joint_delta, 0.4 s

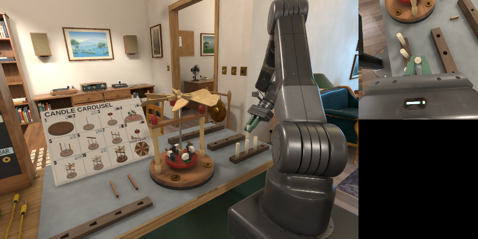R joints 45 49 77 34 82 -137, 428 -272 985, 13 66 -74, 98 -19 0, 15. Torso joints 531. Base. Camera -129 443 1319, 82 -49 -31, -53 -85 -4

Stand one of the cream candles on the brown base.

R377490516495500487485 B500500500
